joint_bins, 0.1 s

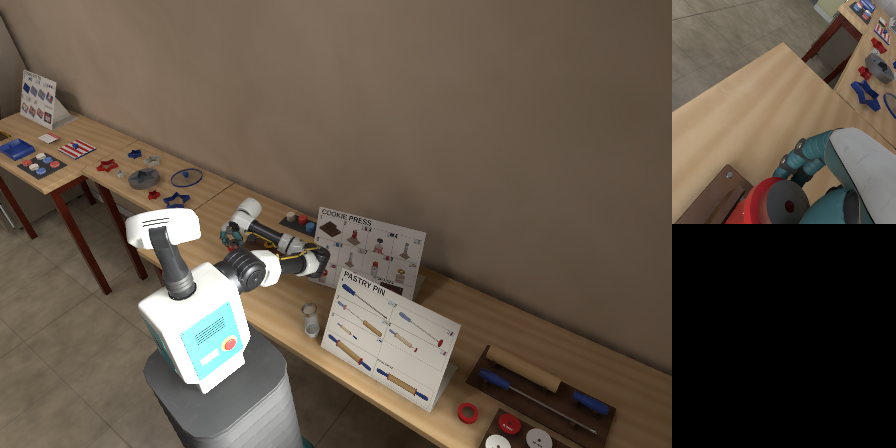R joints 2 56 115 57 -70 4, 448 -387 140, -1 1 -100, 96 29 -1, 47, tips 15 16 124, 24 78 125, 6 78 125, -10 42 56, -22 41 51. Torso joints 441. Base. Camera -870 242 1380, 57 -51 -64, -70 -71 -6

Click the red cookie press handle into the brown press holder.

129 126 127 127 127 127 85 128 128 128 128 128 128 128 128 128 128 128 128 128 128 128 128 128 128 128
